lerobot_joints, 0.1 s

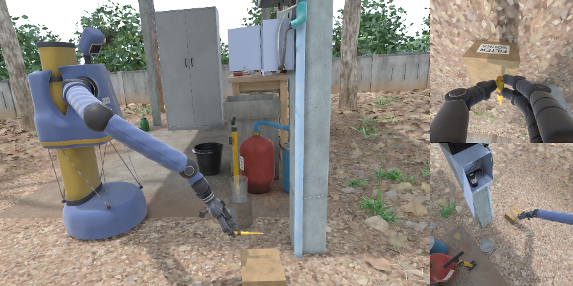R joints 81 54 -120 71 -24 -7 17, 937 -623 298, 51 -4 -86, -4 100 -7, 7, tips 0 -19 177, 15 10 177, -15 10 177. Torso joints 333. Camera 1035 -1832 1055, -12 96 -27, 99 11 -7
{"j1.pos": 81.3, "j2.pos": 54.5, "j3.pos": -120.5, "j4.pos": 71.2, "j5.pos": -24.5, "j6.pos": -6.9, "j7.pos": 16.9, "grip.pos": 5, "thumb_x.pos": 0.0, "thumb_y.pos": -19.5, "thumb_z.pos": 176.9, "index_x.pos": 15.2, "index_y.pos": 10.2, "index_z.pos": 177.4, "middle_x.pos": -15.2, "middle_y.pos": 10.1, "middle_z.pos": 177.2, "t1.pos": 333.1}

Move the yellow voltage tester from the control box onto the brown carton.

{"j1.pos": 78.7, "j2.pos": 54.0, "j3.pos": -121.2, "j4.pos": 66.2, "j5.pos": -20.4, "j6.pos": -3.2, "j7.pos": 15.8, "grip.pos": 0, "thumb_x.pos": 0.0, "thumb_y.pos": 11.2, "thumb_z.pos": 161.9, "index_x.pos": 15.2, "index_y.pos": -13.2, "index_z.pos": 165.0, "middle_x.pos": -15.2, "middle_y.pos": -9.1, "middle_z.pos": 167.8, "t1.pos": 335.0}
